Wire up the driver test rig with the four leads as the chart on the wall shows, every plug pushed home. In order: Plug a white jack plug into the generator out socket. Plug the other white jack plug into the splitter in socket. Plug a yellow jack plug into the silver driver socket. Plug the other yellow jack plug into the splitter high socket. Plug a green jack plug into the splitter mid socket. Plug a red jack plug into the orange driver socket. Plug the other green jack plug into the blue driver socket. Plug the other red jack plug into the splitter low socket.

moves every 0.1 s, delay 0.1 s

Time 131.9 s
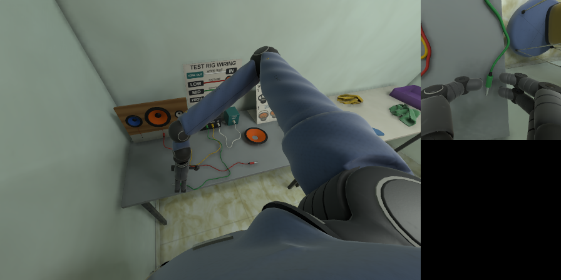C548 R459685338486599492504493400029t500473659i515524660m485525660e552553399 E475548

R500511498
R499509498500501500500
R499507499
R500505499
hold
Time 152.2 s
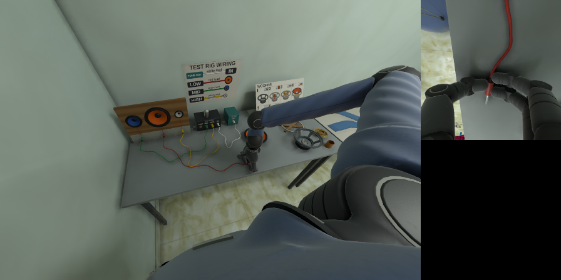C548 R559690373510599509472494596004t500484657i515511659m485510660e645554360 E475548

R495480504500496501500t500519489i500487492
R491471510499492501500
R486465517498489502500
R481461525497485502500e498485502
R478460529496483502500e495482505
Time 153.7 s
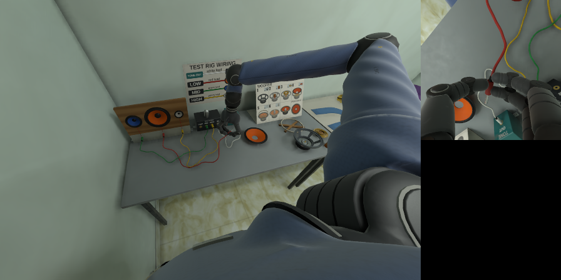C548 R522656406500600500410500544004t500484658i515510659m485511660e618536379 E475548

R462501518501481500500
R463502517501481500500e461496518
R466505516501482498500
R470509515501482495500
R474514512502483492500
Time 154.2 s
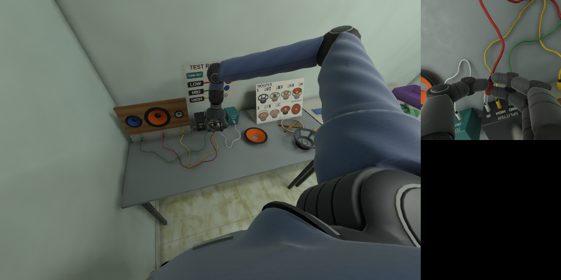C548 R503659416503600500401503510004t500484658i515510659m485510661e595534390 E475548

R477516511503484491500
R479518510504484490500
R480519510505484490500
R481519509506484490500e450503509
R482519509506485491500
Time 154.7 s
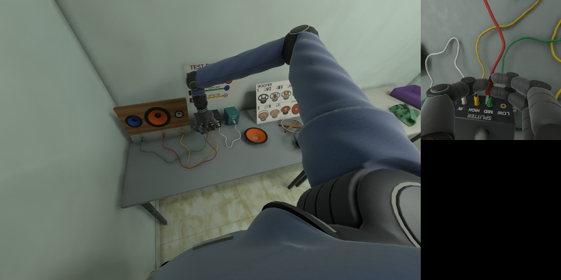C548 R492670424520597510405522477004t500484658i515510658m485510661e568535396 E475548

R484519509505488493500
R488519510504491495500
R492518509503494497500
R495515508
R497510505
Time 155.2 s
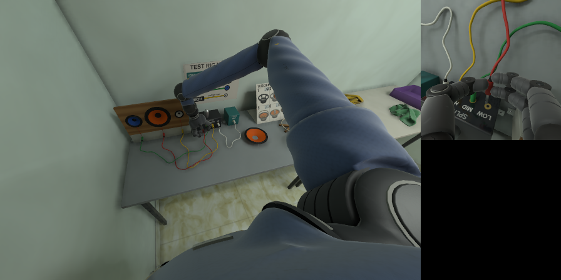C548 R486679429526595518412531465004t500484658i515510658m485510661e554540398 E475548

R499505502501500500500
R500501500
hold
R499499499
hold
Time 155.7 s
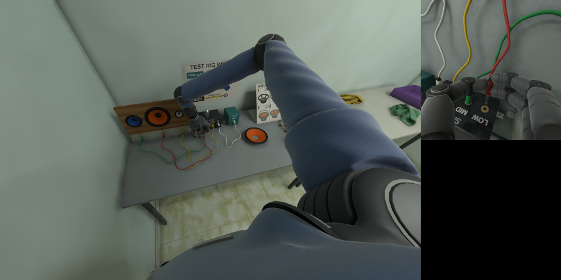C548 R486682431526595519412531465004t500484658i515510658m485510661e553542398 E475548

hold
R500498499
hold
hold
hold
R500498499
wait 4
R499498501
R498498503500501500500
R498497504
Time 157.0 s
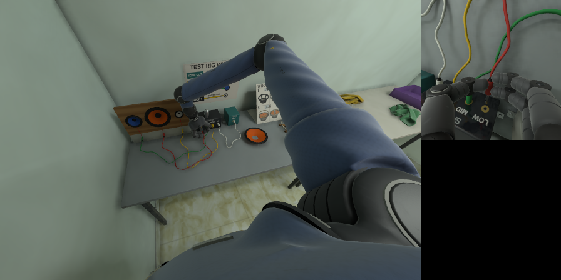C548 R486682431526595519412531465004t500484658i515510658m485510661e553542398 E475548

R498497504499500499500
R498498504499500499500
R498498503
R498498503
R498498503e495499500
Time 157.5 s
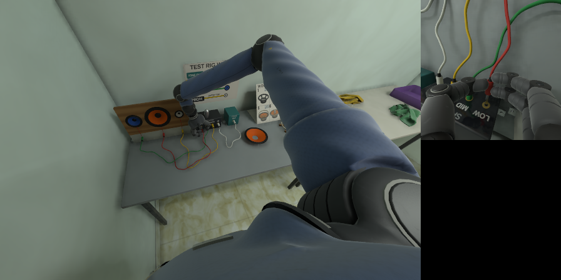C548 R485681434527595517412532465004t500484658i515510658m485510661e551542398 E475548

R498498504
R498498504
R498498504
R498498504
R498498504
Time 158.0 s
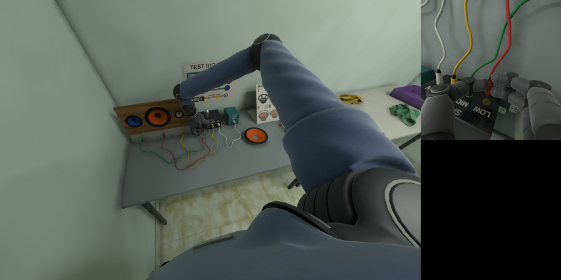C548 R484681437527595517412532465004t500484658i515510658m485510661e549542398 E475548

hold
R499498501
R499498501
hold
hold
R498498503
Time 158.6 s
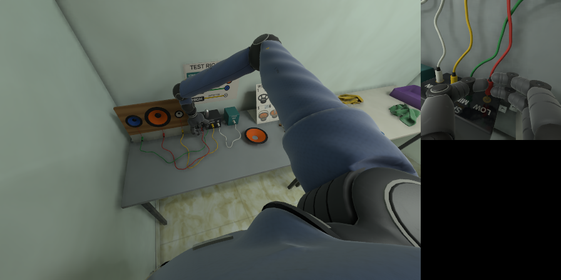C548 R484682438527595517412532465004t500484658i515510658m485510661e549542399 E475548

R498498505
R498497506
R498497506
R497497507
R497497508
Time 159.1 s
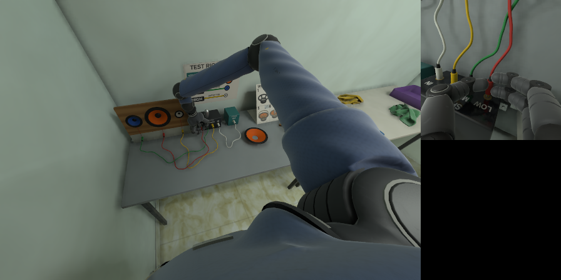C548 R483681440527595517412532465004t500484659i515510658m485511661e548542399 E475548

R497497509
R497497508
R497497508
R497497508
hold
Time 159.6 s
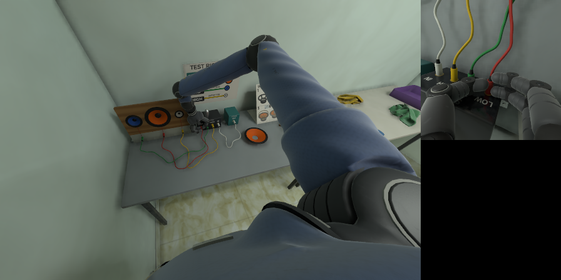C548 R483681443527595517412532465004t500484659i515510658m485511661e547543399 E475548

hold
R498498504
R499498502
R499498501
hold
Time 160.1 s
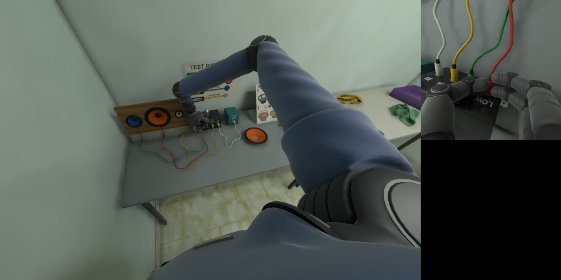C548 R483681442527595517412532465004t500484659i515510658m485511661e547543399 E475548

hold
R499498500t500517489i500488494m500484491
R499498499t500507495i500499498m500496495
R500498499t500494499i500510501m500509499
Rt500490500i500514501m500514499
R499496497t500488501i500515502m500514500
R498492495t500493501i500508501
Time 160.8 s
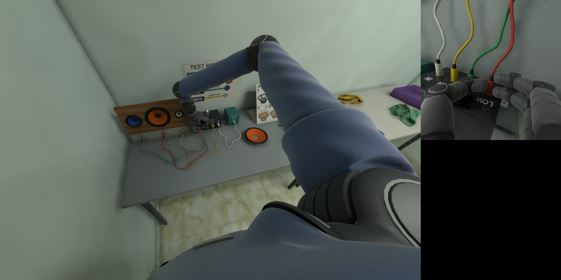C548 R483681442527595517412532465020t500478658i515520659m485520660e548542398 E475548

R498486493500500501500t500498500m500503500
R500482492499498502500
R504476492498495503500m500499500e521484498
R507473491497493505500
R510470492496490508500i500499500
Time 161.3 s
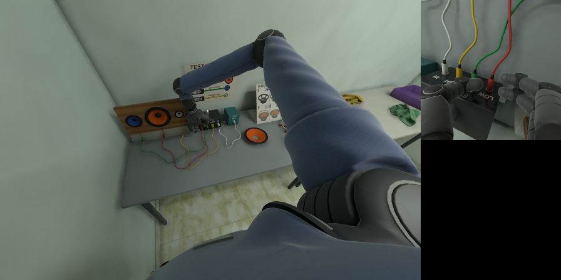C548 R484671438521596517413526459029t500474658i515525660m485525660e557535397 E475548

R513469493494488509500
R515468495493487510500
R515470495493487509500
R513473495494488508500e541491490
R510476495494490507500e532492491
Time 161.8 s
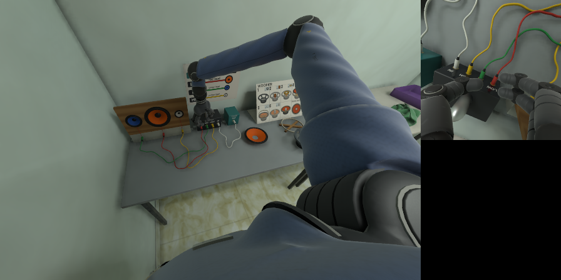C548 R490656436502600509422507438028t500474658i515524660m485525660e582528393 E475548

R507482496495493505500
R504489498497496503500
R501494499498498501500
R501497499
R500498498500500500500
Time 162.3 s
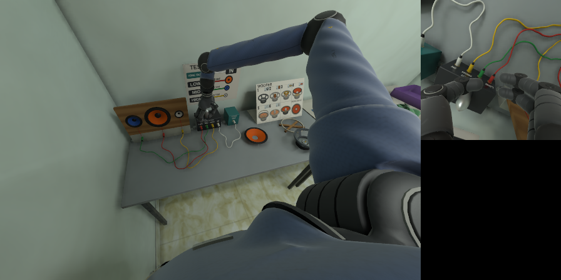C548 R492651435497600504426500432028t500474658i515524660m485525660e588526391 E475548

R500498498
hold
hold
Rt500500501i500501501m500500501
Rt500493508i500508508m500508508
Rt500474518i500528518m500528518
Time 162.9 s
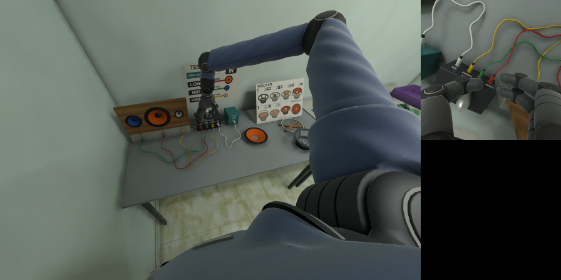C548 R493651435496600504426500432037t500470663i515529665m485529665e589526390 E475548

Rt500455519i500551518m500550518
Rt500446510i500555509m500555509
Rt500459501
Rt500477497i500519498m500519498
Ri500506499
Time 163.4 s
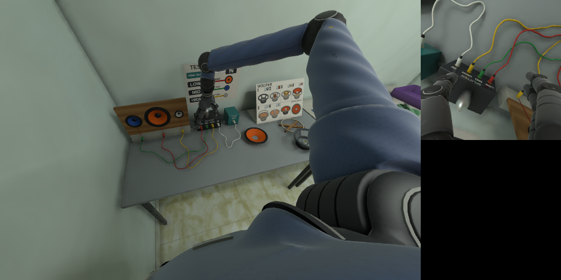C548 R493651435496600504426500432152t500410678i515588679m485588678e589526390 E475548

hold
Rt500504500i500496500m500496500
R499497501500498500500t500512500i500488500m500488500
R499494503500495499500
R500490507501491499500t500510499i500490499m500490499
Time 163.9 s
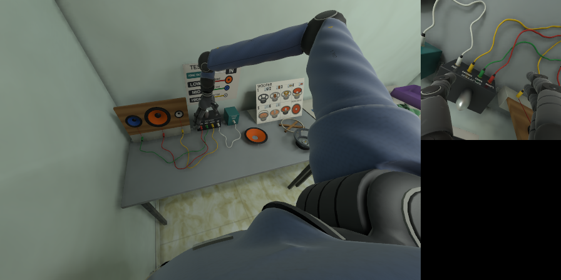C548 R492650436497600504429500430139t500418677i515580679m485580679e588526391 E475548

R499487510501488498500t500508499i500490499m500490499
R499484514501485498500t500507500i500490500m500489500
R498482517501483498500t500506500i500489500m500488500
R499483518501481498500t500506500i500488500m500488500e486487501
R499486519502481497500t500507500i500489500m500488500
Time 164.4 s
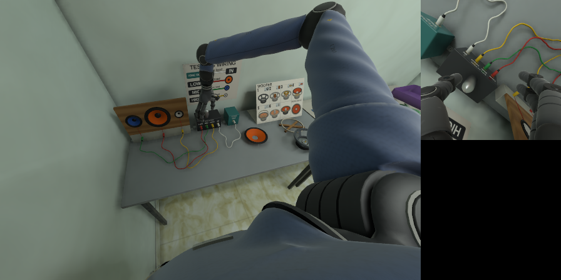C548 R492643444498600504452503412112t500429677i515564678m485564678e584520391 E475548

R499491520502482497500t500508500i500489500m500488500
R499494522502482498500t500508500i500488500m500488500
R500498523503482498500t500509500i500488500m500488500
R499500522503483498500t500509500i500488500m500488500
R499504518502486499500t500509500i500488500m500489500
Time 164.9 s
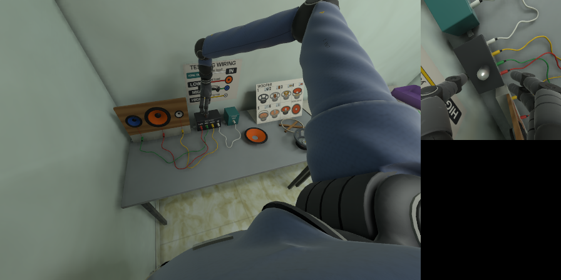C548 R492641457501600507484507402083t500442677i515547678m485546678e576517392 E475548

R499509513502490499500t500509500i500495500m500495500
R499515508502494500500t500510500i500495500m500496500
R499518504501497500500t500512500e495518505
R500519501t500502500i500497500m500497500e500525505
R499517500t500511498i500489498m500489498e498523505
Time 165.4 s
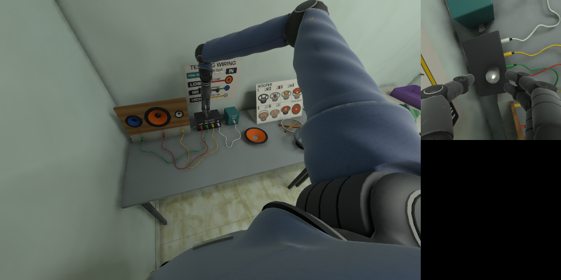C548 R492650461500600508495508400061t500456677i515539678m485539678e574523393 E475548

R500512500501500500500t500501500i500499500m500499500
R498506499t500512498i500493499m500493499
Rt500500501i500505501m500505501
hold
hold
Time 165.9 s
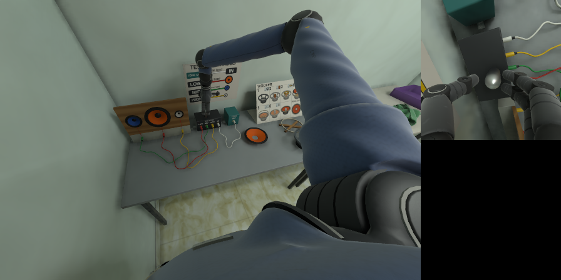C548 R492654462500600509495509401054t500461677i515537678m485537678e574526394 E475548

hold
hold
R500500498503500500500
R500502496505500499500
R500503495506500499500
R499502496506500500500
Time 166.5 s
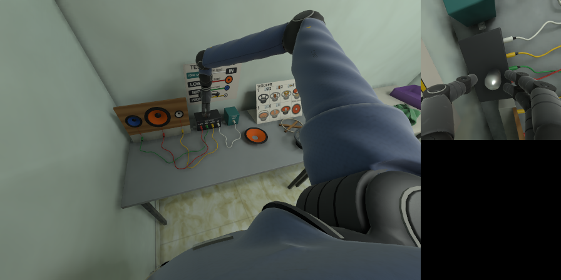C548 R492655461501599513495513401056t500460677i515538678m485538678e575526394 E475548

hold
R500499498
hold
hold
hold
Rt500506500i500494500m500495500
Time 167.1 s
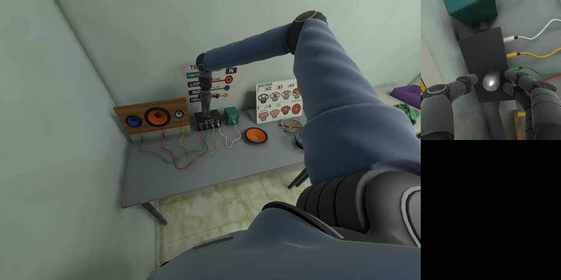C548 R492656461501599517495517402056t500460677i515538678m485538678e577526394 E475548

hold
Rm500495500
Rt500506500i500494500m500495500
Rt500506500i500494500m500495500
Rt500506500i500494500m500495500
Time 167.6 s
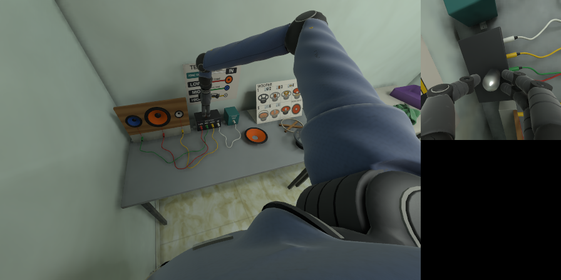C548 R492656461501599517495517402039t500469677i515530678m485531678e577526394 E475548

Rt500506500i500494500m500495500
Rt500506500i500494500m500495500
Rt500506500i500494500m500495500
Rt500501500i500494500m500495500
Ri500499500m500495500
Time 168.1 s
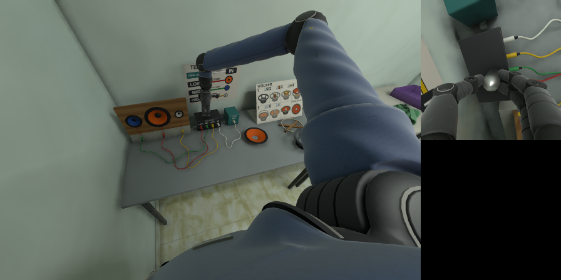C548 R492656461501599517495517402026t500475677i515523679m485524678e577526394 E475548

Rt500503499i500498499m500499500
Rt500508498i500496498m500498499
Rt500511496i500493497m500496498
Rt500509497i500493498
Rm500495498
hold
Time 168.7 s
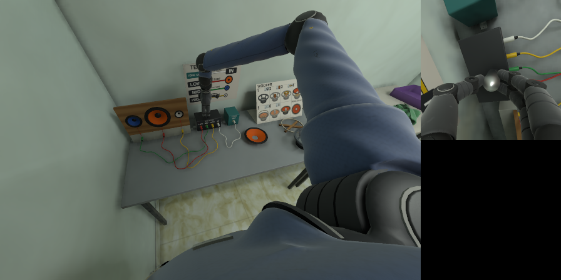C548 R492656461501599517495517402024t500477676i515522678m485523678e577526394 E475548

hold
R499495498
R499491498
R500486497
R500483496500501499500
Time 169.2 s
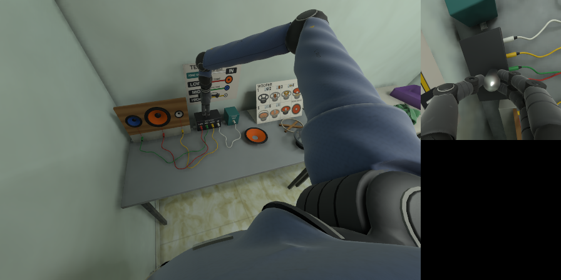C548 R492653460501598517495517402024t500477676i515522678m485523678e577525393 E475548

R500483495
R499486495t500509497i500492497m500493498
R500492496i500491497
Rt500510497m500492498
hold
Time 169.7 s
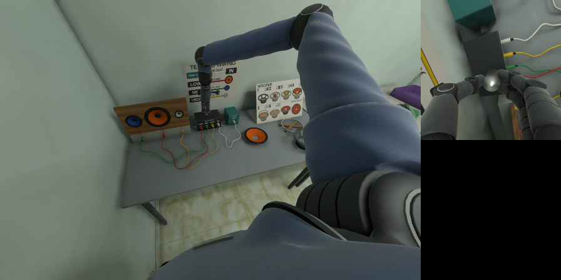C548 R492648459502599517494517402023t500477676i515522678m485523678e578523393 E475548

hold
hold
R501498493
R502497487
R503497478
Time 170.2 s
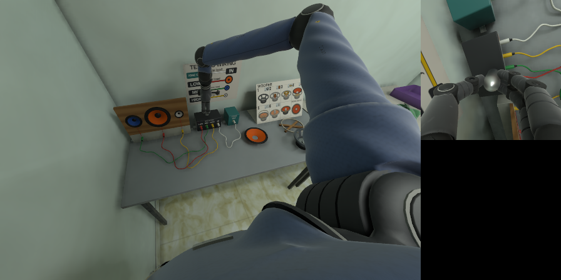C548 R493648457502599517494517402023t500477676i515522678m485523678e580522392 E475548

R504497470e514498496
R505498462501499500500e517497495
R505500458e518500495
R505506457e518504496
R505513459e513508498
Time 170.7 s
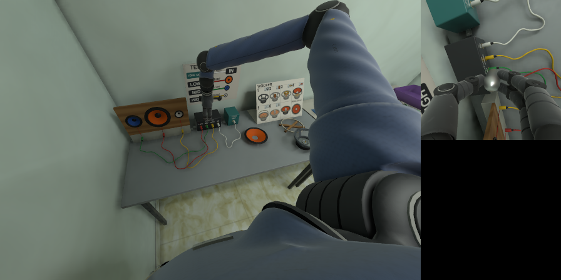C548 R495649438501598519495519402023t500477676i515522678m485523678e589521390 E475548

R503520465499500500500e509511500
R502525472e504515502
R501528479e501518503
R501529486e498519504
R500530492e498519504
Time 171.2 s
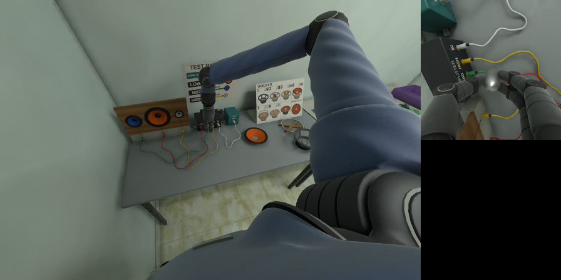C548 R497663425501598518495518402023t500477676i515522678m485523678e590528391 E475548

R499527496e496517504
R500523498
R500516499
R501510499
R500505499e505514500
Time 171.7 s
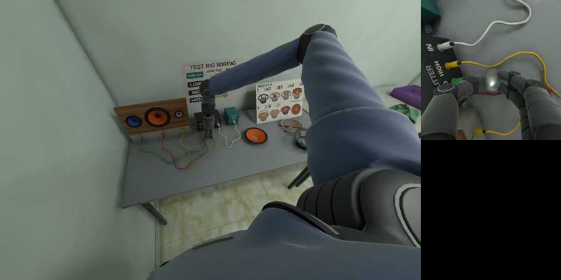C548 R497675424501598518495518402023t500477676i515522678m485523678e588535392 E475548

R499501499501500501500
R500500498
hold
hold
hold
R500499502
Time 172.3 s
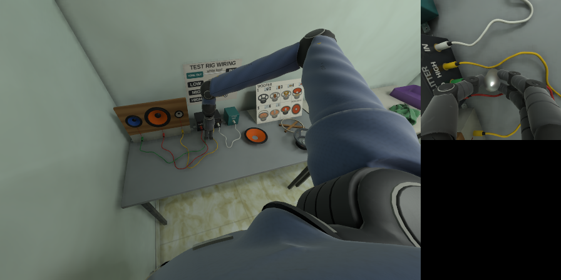C548 R497676424500598519495519402023t500477676i515522678m485523678e589537392 E475548

R501500505
R502502508
R502502510
R502502510
R502502510500500499500
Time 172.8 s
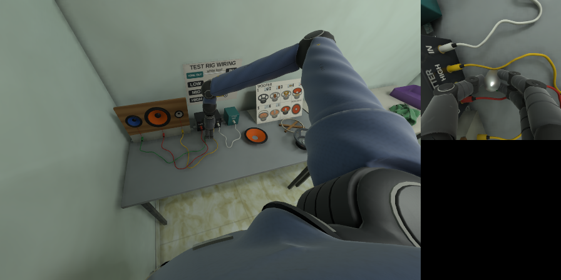C548 R498678430501598518495518402023t500477676i515522678m485523678e589538392 E475548

R503502510
R503501509
R503500507
R502500505
hold
